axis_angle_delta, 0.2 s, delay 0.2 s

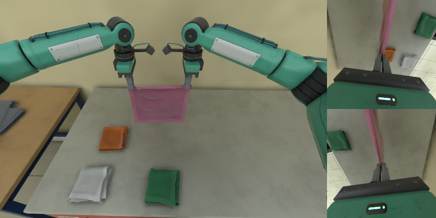R 635 -101 1112, 0 1 -100, 100 0 0, 4. L 631 134 1114, 0 0 -100, -100 1 0, 4. Base. Head 0 46. Camera 138 0 1482, 69 0 -72, 0 -100 0

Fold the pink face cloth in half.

right position: -0.4 0.2 -3.8; rotation: -0.97 0.19 0.12 0.9; gripper: 0.2
left position: 0.0 -0.1 -3.8; rotation: 0.11 0.75 0.65 0.8; gripper: 0.3
base: 0.0 0.0 0.0
